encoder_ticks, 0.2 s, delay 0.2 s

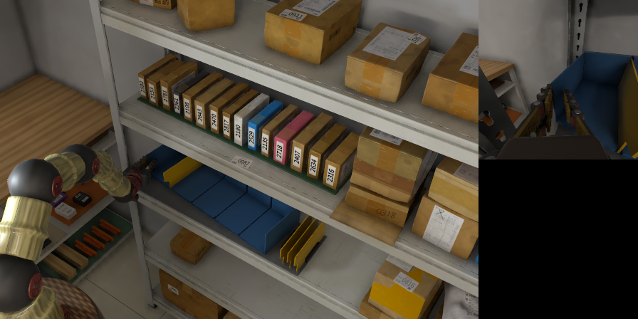R joints -26 59 51 41 3 -42 -1, 838 392 76, 86 39 -33, 41 -91 0, 19. Torso joints 396. Base. Camera -233 -797 1483, 61 43 -67, 58 -81 0
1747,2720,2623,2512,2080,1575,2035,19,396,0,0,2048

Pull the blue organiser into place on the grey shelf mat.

1747,2661,2673,2568,2055,1534,2045,0,396,0,0,2048
